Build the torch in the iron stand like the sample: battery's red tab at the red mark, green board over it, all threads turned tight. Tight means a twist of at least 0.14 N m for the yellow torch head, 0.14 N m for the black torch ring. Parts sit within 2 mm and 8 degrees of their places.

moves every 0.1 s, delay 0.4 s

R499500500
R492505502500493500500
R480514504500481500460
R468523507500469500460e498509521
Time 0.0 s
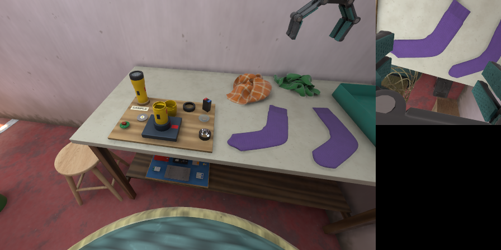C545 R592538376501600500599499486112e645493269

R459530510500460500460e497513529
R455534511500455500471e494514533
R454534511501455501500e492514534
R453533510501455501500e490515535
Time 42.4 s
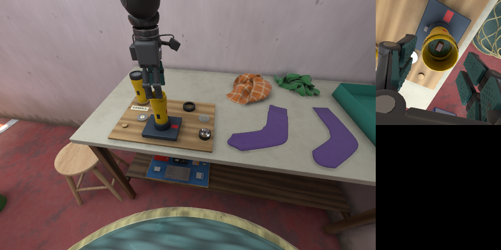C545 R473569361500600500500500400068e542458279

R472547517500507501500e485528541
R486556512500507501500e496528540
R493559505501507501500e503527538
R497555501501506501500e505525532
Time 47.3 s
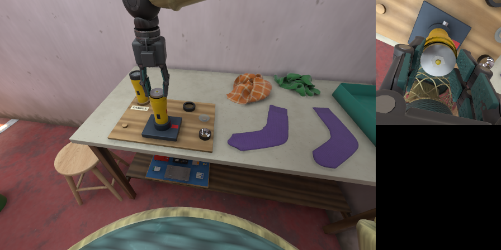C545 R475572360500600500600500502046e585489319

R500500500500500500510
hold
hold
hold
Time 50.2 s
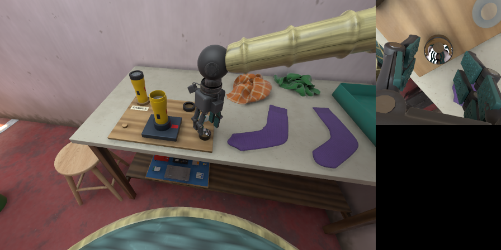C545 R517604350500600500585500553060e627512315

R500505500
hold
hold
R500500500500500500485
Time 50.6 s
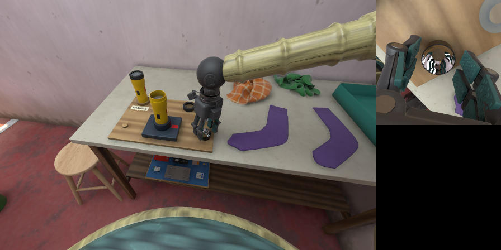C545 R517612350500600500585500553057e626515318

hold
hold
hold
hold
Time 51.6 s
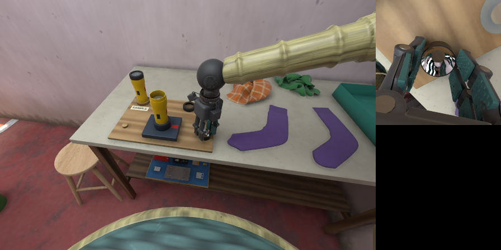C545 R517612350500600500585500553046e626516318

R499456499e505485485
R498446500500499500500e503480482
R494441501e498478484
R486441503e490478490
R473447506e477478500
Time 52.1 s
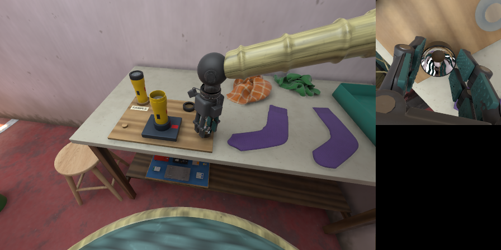C545 R517606350500600500585500553046e627513316

R460457508e464479509
R449468511500499500500e454481516
R443478513e448485520
R443485513e447489520
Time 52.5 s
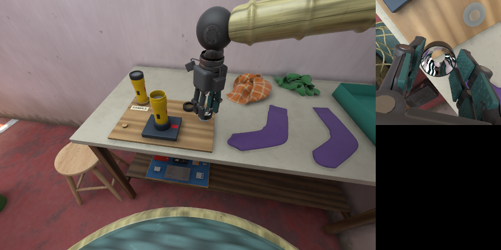C545 R514581351500600500585500553046e625504309

R446489512e450492518
R457494509e461496514
R470499506e473499510
R485502503
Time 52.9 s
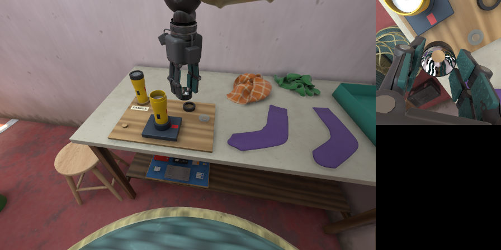C545 R494566355501600500584500554046e607496315

hold
R500500500
R500500500
R499502500
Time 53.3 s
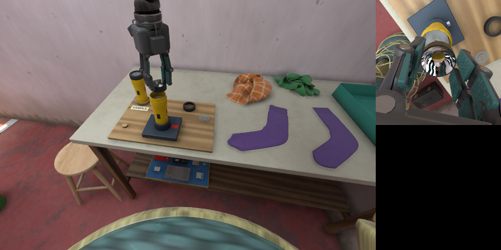C545 R476563359501600500584499554046e589493322

R499510500
R500518501
R500518501
R500513500e501506505
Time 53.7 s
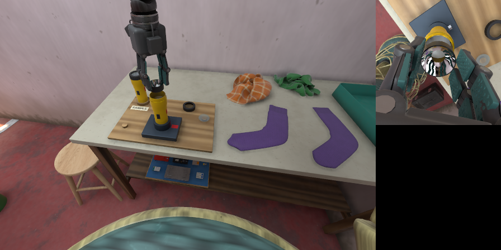C545 R474563360500600500584500554046e588493322

R500509500
R500508500
hold
hold
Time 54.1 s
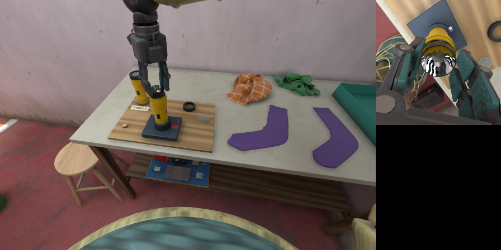C545 R474570360500600500584500554046e588495323

R500500500
hold
R500500500500500500510
hold
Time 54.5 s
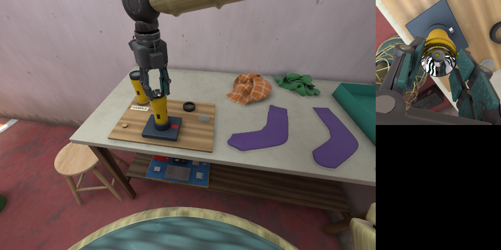C545 R474573360500600500584500554046e588496325

hold
hold
hold
hold
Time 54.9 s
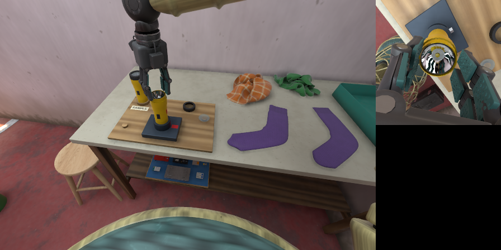C545 R474573360500600500584500554050e588496325

R505490501500499500500
R512481504500499500504
R528484508e524501492
R543494513500499500500e537509492
R553505517e543513491
R555512517500499500500e544516491
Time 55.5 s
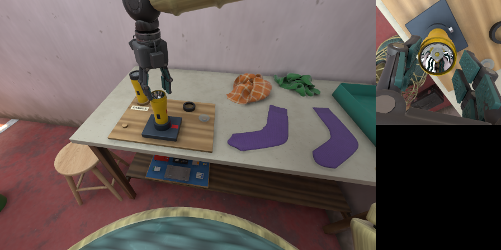C545 R475571360500600500584500555056e589496324

R552519516e541518492
R549528516500499499500e537521494
R541538514500498499500e529523498
R531547510e523524502
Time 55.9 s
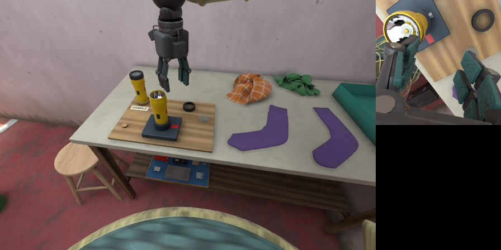C545 R492568365500600500583500556060e603498320

R517551505e513522507
R507552502500499500500e506521511
R502542501e501516510
R500529500e499510507
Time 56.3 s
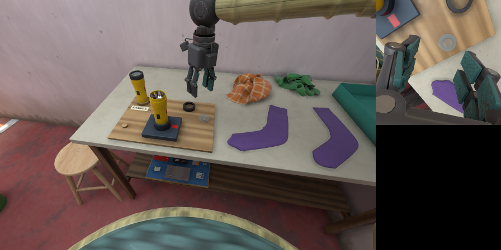C545 R513580372500600500582500557060e619508318

R499514499e499505504
Re500503502
R500499500
hold
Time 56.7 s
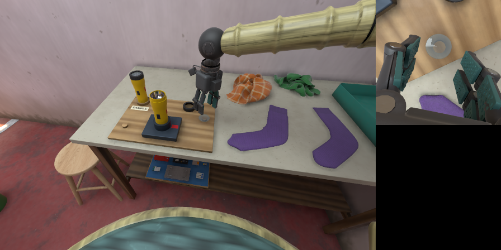C545 R518602374500600500581501558060e623517321

R500501500500500500497
R499510501
R498520501
R499521500
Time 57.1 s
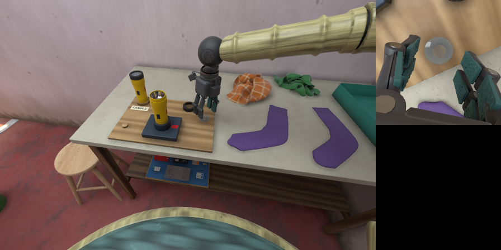C545 R518605374500600500581500558060e623519322

R500515500e499508505
R500507500e500505503
Re500502501
hold
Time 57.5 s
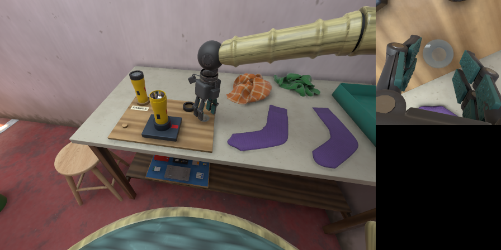C545 R518610374500600500581500558057e622520324

R500499499501500500486
hold
hold
hold
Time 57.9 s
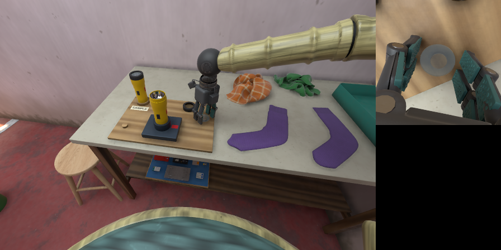C545 R518614374500600500581500558057e622522325

hold
R500500500500500499495
hold
R499500500
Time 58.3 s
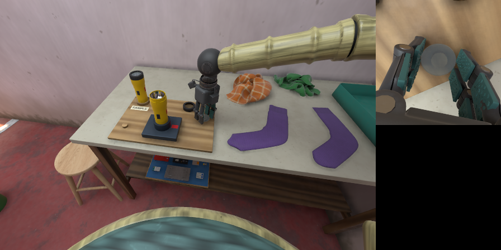C545 R518614374500600501581500558046e623522325

hold
R500498500
R500487500500499500500
R499473500500497501500e503492493
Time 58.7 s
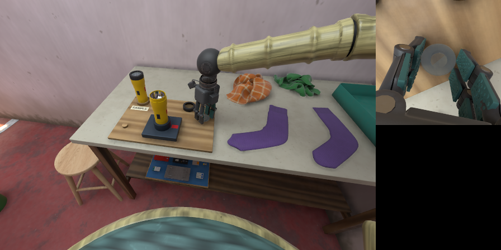C545 R518614374501600501581499558046e622521325

R498457499500496500500e503487490
R498446499499496500500e500482488
R489441497499495500500e493477489
R479444493500495500500e485477494
R467453490500495499500e476477500
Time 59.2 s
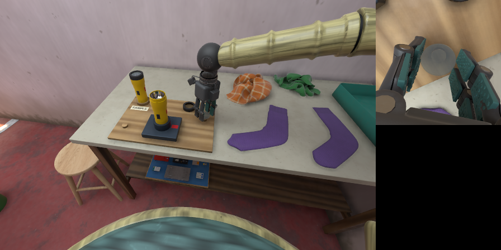C545 R518608374500600501580500560046e623519323

R457461487500495500500e468478505
R449470484500495500500e462481509
R445476482500494500500e458483510
R445482482500495500500e457486510
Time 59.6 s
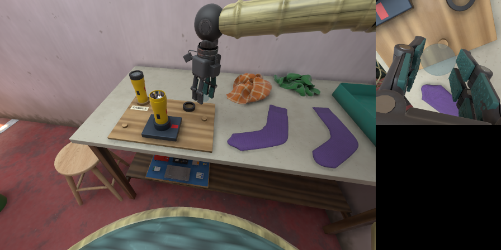C545 R513583372500600500576500565046e620510319

R448486483500495500500e459489509
R460494487500496501500
R475501492
R489502497499499501500
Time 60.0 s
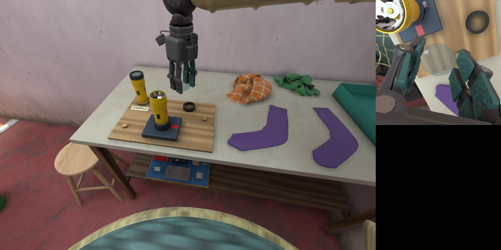C545 R493569366501600501570499571046e604501322

R497501499
hold
hold
R500508500
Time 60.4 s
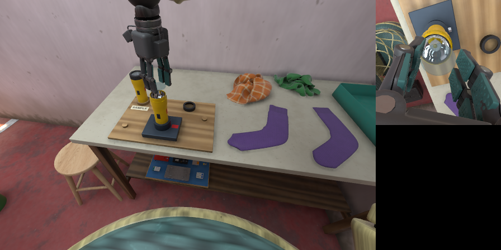C545 R475566360501600501566499575046e590497325

R500516500
R500516500e501506505
R500510500e501505505
R500505500e501503502
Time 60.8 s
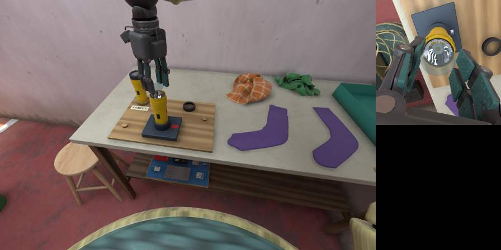C545 R474566360500600500566500575046e589497325

Re500501500
hold
hold
R500501500500500500510
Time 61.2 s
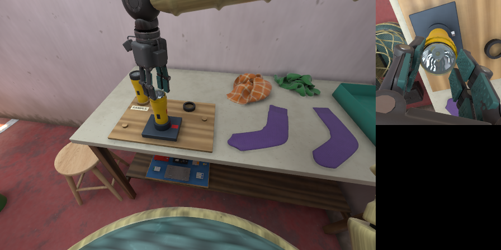C545 R474572360500600500566500575046e589500327

hold
hold
hold
hold
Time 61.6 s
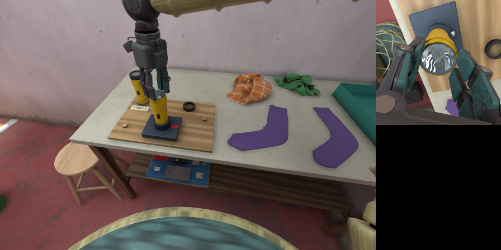C545 R474573360500600500566500575046e589500327

hold
R501487502501491500500
R505475506501481500500e507504501
R513477516500474500500e513513506
R523489528500470500516e517521509
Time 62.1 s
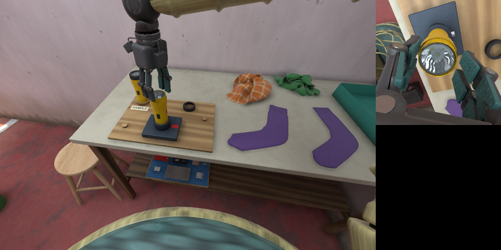C545 R474573360500600500566500575056e589500327

R530505538500465500500e522530513
R533517541500461500500e523538516
R534527543500458500500e523542516
R532533540501458500500e520541514
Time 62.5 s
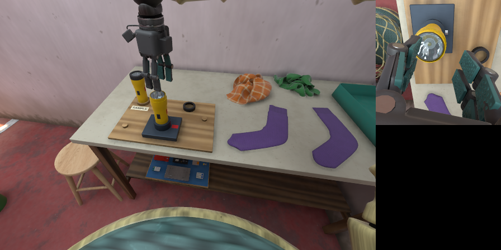C545 R478565365500600500540500592056e592502328

R528540534501458500500e518540512
R523546528501458500500e515541512
R515552520501459500500e512540511
R509552512501462500500e508537510
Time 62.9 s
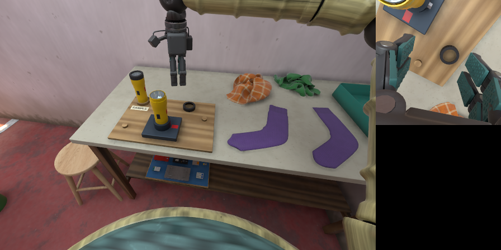C545 R493573383499600499482501598072e602518334

R504543505501470499500e505528507
R501530501501479500500e502519505
R499514499501489500500e502509502
R499504499
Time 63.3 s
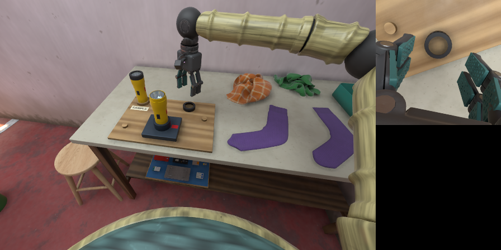C545 R501594394499600499427500569072e609536339

hold
hold
R499512500500500500497
R498524499
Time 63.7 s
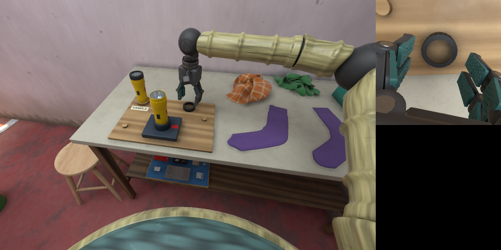C545 R502605394500600500412500547072e610545342

R499526500e501514503
R500518500e501511502
R500510499e501506501
hold
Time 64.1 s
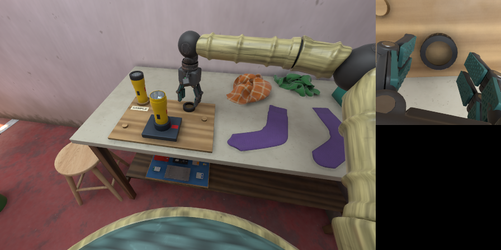C545 R502609394500600500412500547069e610546342

hold
R500500500500500500485
hold
hold
